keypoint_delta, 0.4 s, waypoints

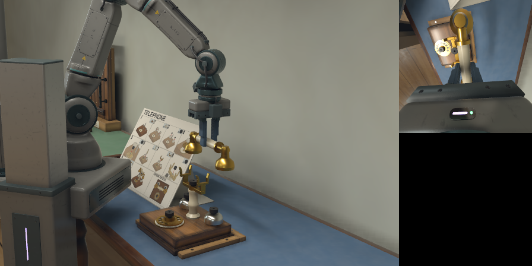R 33 335 1333, 0 100 1, 88 -1 48, 23. Base. Camera 606, 0 23 97, 100 -2 0

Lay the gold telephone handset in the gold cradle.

R459531493522499508480500488 B500500500
